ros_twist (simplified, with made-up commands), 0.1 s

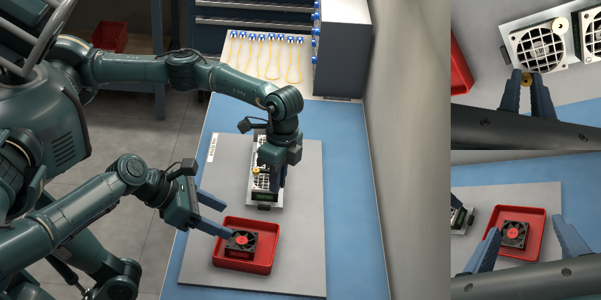R 483 -214 135, 80 20 -57, 24 -97 0, 68. L 585 -8 68, 0 0 -100, 50 87 0, 14. Base. Camera 563 -1094 917, -7 81 -58, 99 10 2

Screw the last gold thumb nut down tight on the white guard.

right_twist: {linear: {x: 0.000, y: 0.000, z: 0.000}, angular: {x: 0.00, y: 0.00, z: 0.00}}
right_gripper: {position: 0.068}
left_twist: {linear: {x: 0.000, y: 0.000, z: 0.000}, angular: {x: 0.00, y: 0.00, z: 1.18}}
left_gripper: {position: 0.029}
cmd_vel: {linear: {x: 0.000, y: 0.000}, angular: {z: 0.00}}
